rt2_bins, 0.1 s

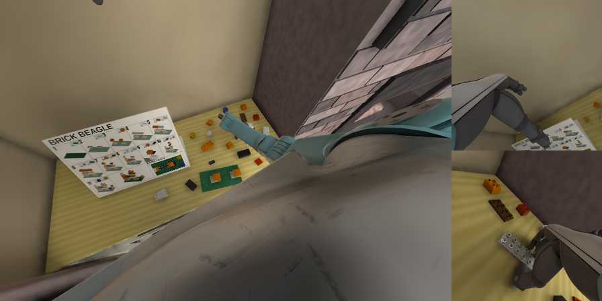R 437 -362 715, 0 0 -100, -11 -99 0, 22, tips 17 21 106, 17 73 107, 6 44 74. L 542 -31 1323, 0 0 -100, -100 0 0, 96, tips 15 12 123, 21 -106 124, 4 -106 125. Base. Camera 99 -34 1417, 40 -25 -88, -53 -85 0

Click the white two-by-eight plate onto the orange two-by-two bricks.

0 128 128 128 128 128 128 206 128 128 128 128 126 128 128 128 128 128 128 128 128 128 128 0 128 128 128 128 128 128 128 128 128 128 128 128
